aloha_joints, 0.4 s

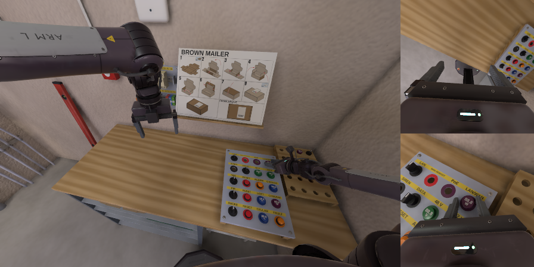R joints 73 85 -121 89 2 7 -98, 498 -489 81, 68 18 -71, 26 -97 0, 41. L joints 132 14 -120 86 -75 41 157, 513 66 401, 0 0 -100, 0 -100 0, 110. Torso joints 868. Base. Camera 137 -18 734, 71 -13 -69, -18 -98 0
[2.302, 0.236, -2.093, 1.503, -1.311, 0.724, 2.744, 1.00, 1.282, 1.487, -2.118, 1.551, 0.040, 0.124, -1.718, 0.37, 0.868, 0.000, 0.000, 0.000]

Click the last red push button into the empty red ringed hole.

[2.301, 0.236, -2.093, 1.503, -1.311, 0.724, 2.744, 1.00, 1.305, 1.515, -2.098, 1.575, -0.004, 0.125, -1.731, 0.37, 0.868, 0.000, 0.000, 0.000]
